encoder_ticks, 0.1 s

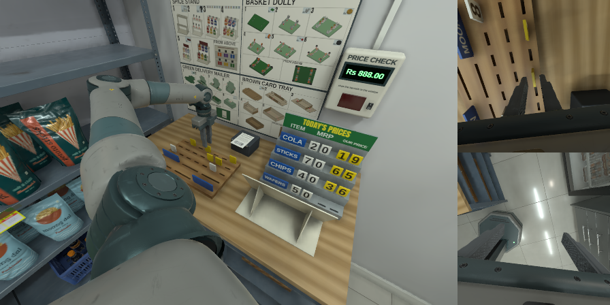R joints -15 130 20 118 -55 73 -145, 457 -390 351, 0 0 -100, 0 -100 0, 128. L joints 53 94 -69 86 -86 74 107, 398 746 79, 0 0 -100, 91 41 0, 27. Torso joints 766. Base. Head 57 41. Camera 99 73 640, 41 64 -65, 84 -54 0
1881,3527,2274,3395,1426,2884,403,128,2649,3117,1263,3031,1064,2887,3262,27,766,0,0,2048,2700,2510

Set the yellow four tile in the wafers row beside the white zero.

1881,3527,2274,3395,1426,2884,403,128,2647,3115,1260,3029,1064,2881,3262,27,766,0,0,2048,2700,2510
